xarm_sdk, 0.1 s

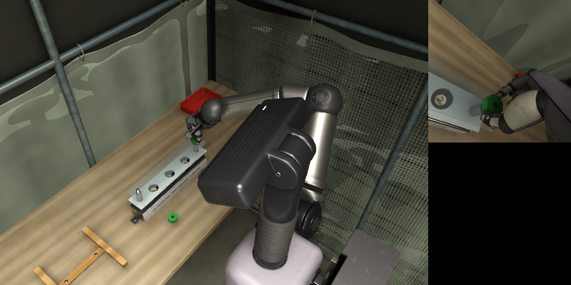R 495 -288 129, -1 0 -100, 94 -34 -1, 14, tips 14 21 104, 12 58 105, 5 37 55, -8 34 50. Base. Camera -95 355 977, 44 -55 -71, -79 -62 -1
arm.set_servo_cartesian([494.6, -287.8, 129.5, -179.5, 0.1, 70.2])
arm.set_gripper_position(148)
arm.move_thumb(14.0, 20.9, 104.2)
arm.move_index(12.4, 58.0, 105.3)
arm.move_middle(5.1, 37.2, 54.7)
arm.move_ring(-8.4, 34.1, 49.6)
base.move(0.0, 0.0, 0.0)

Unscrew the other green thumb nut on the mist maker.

arm.set_servo_cartesian([494.8, -288.1, 130.2, -180.1, -0.2, 103.4])
arm.set_gripper_position(3)
arm.move_thumb(13.5, 36.9, 99.5)
arm.move_index(14.9, 41.3, 100.3)
arm.move_middle(5.0, 37.2, 53.3)
arm.move_ring(-8.4, 35.0, 48.5)
base.move(-0.2, 0.0, 0.0)
